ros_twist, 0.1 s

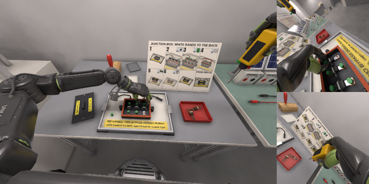R 455 -379 331, 0 0 -100, 94 34 0, 36, tips 16 21 124, 21 72 126, 4 72 125, -13 67 121, -28 67 109. L 417 -3 38, 1 -19 -98, -2 98 -19, 14, tips 15 -33 124, 24 -62 125, 6 -62 125, -10 -40 62, -22 -39 56. Base. Head 4 48. Camera 101 3 480, 66 4 -75, 7 -100 0

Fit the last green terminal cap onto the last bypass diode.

right_twist: {linear: {x: 0.000, y: 0.000, z: 0.000}, angular: {x: 0.00, y: 0.00, z: 0.00}}
right_gripper: {position: 0.021}
right_thumb: {thumb_x: 0.000, thumb_y: 0.000, thumb_z: 0.000}
right_index: {index_x: 0.000, index_y: 0.000, index_z: 0.000}
right_middle: {middle_x: 0.000, middle_y: 0.000, middle_z: 0.000}
right_ring: {ring_x: 0.000, ring_y: 0.000, ring_z: 0.000}
right_little: {little_x: 0.000, little_y: 0.000, little_z: 0.000}
left_twist: {linear: {x: -0.044, y: 0.085, z: 0.038}, angular: {x: 0.00, y: 0.00, z: 0.00}}
left_gripper: {position: 0.014}
left_thumb: {thumb_x: 0.000, thumb_y: 0.000, thumb_z: 0.000}
left_index: {index_x: 0.000, index_y: 0.000, index_z: 0.000}
left_middle: {middle_x: 0.000, middle_y: 0.000, middle_z: 0.000}
left_ring: {ring_x: 0.000, ring_y: 0.000, ring_z: 0.012}
left_little: {little_x: 0.010, little_y: 0.000, little_z: -0.003}
cmd_vel: {linear: {x: 0.000, y: 0.000}, angular: {z: 0.00}}
head: {pan: 0.00, tilt: 0.00}
